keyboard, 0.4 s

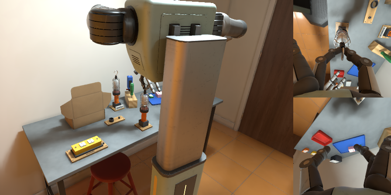R 256 543 1282, -3 91 42, -100 0 -6, 59, tips 0 -40 145, 23 100 132, 0 37 146, -23 102 129. L 14 473 1136, -1 100 0, -65 -1 76, 0, tips 0 11 145, 23 -103 129, 0 -7 147, -23 -103 129. Camera 1518, 2 43 90, 100 -5 0

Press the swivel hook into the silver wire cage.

L> d1 f3 thumb 0 -21 -14 index 0 7 5 middle 0 31 -24 ring 0 7 6
